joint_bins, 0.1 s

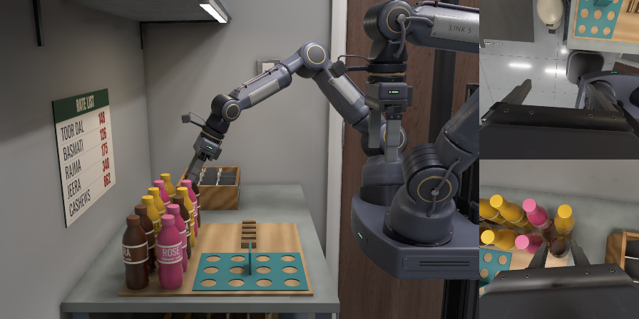R joints -16 45 3 78 -35 38 23, 646 -56 165, 48 12 -87, 24 -97 0, 45. L joints -8 -26 -15 104 -27 98 -10, 218 382 335, 0 0 -100, 0 -100 0, 110. Torso joints 536. Base. Camera 438 1218 510, 5 -97 -23, -100 -5 -2

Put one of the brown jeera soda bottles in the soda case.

128 128 128 128 128 128 128 54 128 128 128 128 128 128 128 255 128 128 128 128
